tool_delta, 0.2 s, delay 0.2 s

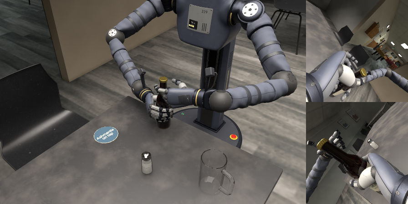R 55 688 883, 91 0 -41, -41 -1 -91, 34, tips 15 12 124, 21 64 125, 4 60 125, -12 60 122, -27 74 109. L 31 561 869, -38 14 91, 92 -6 39, 36, tips 15 -12 124, 15 -82 125, 6 -44 74, -10 -40 66, -22 -39 60. Camera 787, -2 59 80, 100 3 0

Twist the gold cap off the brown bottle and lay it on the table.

R500500500500500500496t500500500i500501501m500492500r500496500l500500500 L500500500500500500499t500499500i500500500r500500499l500500500
